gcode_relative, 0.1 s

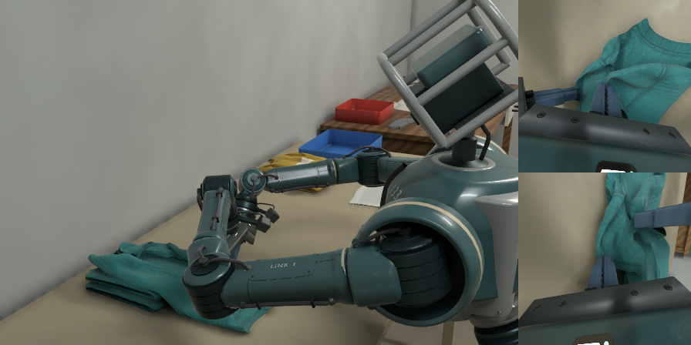R 537 -109 24, -1 62 -79, -1 79 62, 2. L 486 -35 50, 0 -21 -98, -2 98 -21, 3. Base. Camera -121 1066 676, 42 -86 -30, -90 -44 0

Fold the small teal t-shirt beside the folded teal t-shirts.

T1 G91 G1 X0.0 Y0.0 Z0.0 A0.0 B0.0 C0.0 S2.2
T2 G91 G1 X0.2 Y2.9 Z0.0 A0.7 B0.1 C0.0 S1.0
